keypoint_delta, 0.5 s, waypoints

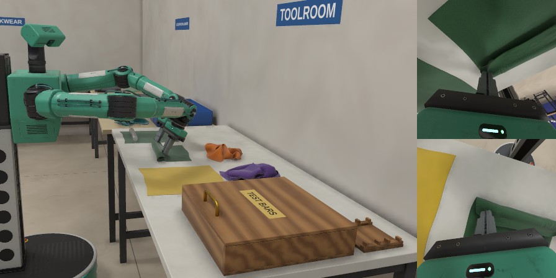R -173 488 1711, -42 90 -11, -63 -20 75, 2. L -232 490 1916, -42 90 -11, -37 -28 -89, 2. Base. Camera 1378, 1 24 97, 100 -4 0

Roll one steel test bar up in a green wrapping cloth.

R513511504482491499488492492 L513511504488492499484491491 B500500500
